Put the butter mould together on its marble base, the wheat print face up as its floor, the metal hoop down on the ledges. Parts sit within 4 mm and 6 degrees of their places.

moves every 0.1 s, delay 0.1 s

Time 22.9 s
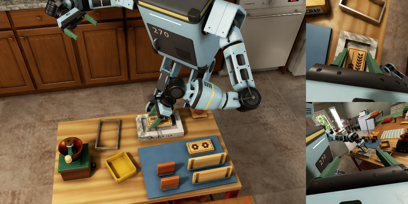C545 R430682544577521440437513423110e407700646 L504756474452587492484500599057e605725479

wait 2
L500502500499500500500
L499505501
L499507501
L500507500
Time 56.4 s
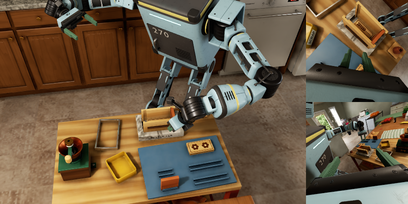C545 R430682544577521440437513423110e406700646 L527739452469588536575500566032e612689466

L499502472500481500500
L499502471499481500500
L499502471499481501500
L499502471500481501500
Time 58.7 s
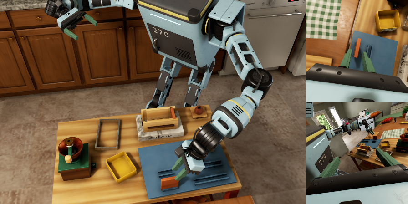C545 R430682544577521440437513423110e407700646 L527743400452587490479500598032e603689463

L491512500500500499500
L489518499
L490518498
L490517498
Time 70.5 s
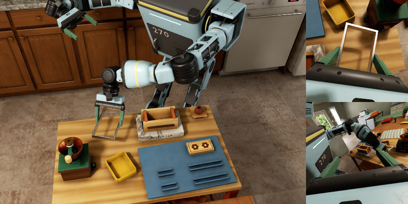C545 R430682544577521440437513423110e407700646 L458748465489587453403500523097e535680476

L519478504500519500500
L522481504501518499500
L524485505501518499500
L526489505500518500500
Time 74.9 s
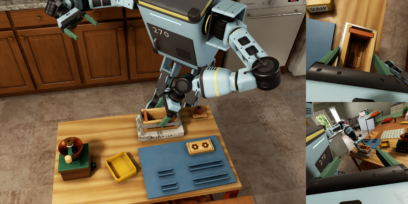C545 R430682544577521440437513423110e407700646 L511750477450587493485499599104e609676464

hold
L500496501
L500488500
L501478500e505486501
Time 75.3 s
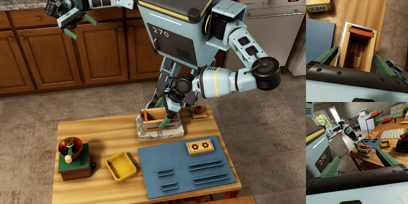C545 R430682544577521440437513423110e407700646 L511749477450587493485499599110e609676464

L503467500
L511462501
L522460502
L530464503
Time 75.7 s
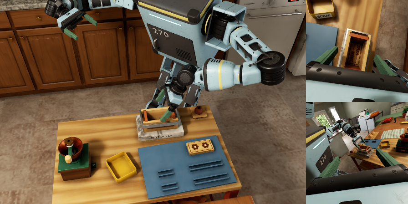C545 R429682544577521440437513423110e406700646 L515735477450586493485499599110e617669467

L531470503
L526476503
L519484502
L511491501
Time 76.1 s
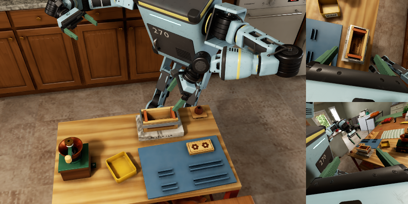C545 R430682544577521440437513423110e406700646 L526723479450586493485499599110e629668474

hold
hold
hold
hold
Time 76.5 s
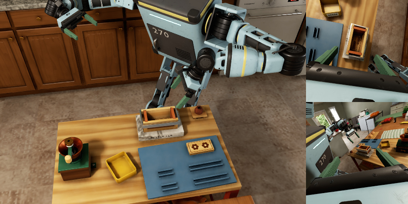C545 R430682544577521440437513423110e406700646 L529721479450586493486499599110e632669476

hold
hold
hold
hold
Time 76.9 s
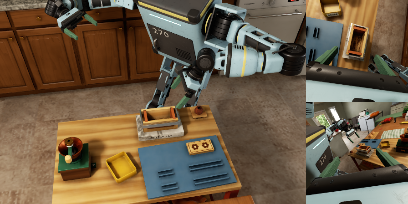C545 R430682544577521440437513423110e406700646 L529721479450586493485499599110e632669476

hold
hold
hold
hold
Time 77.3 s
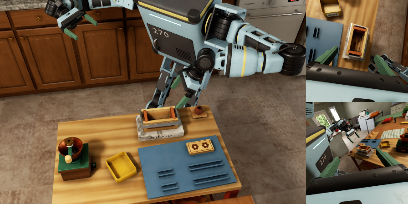C545 R430682544577521440437513423110e406700646 L529721479450586493485499599110e632669476

done
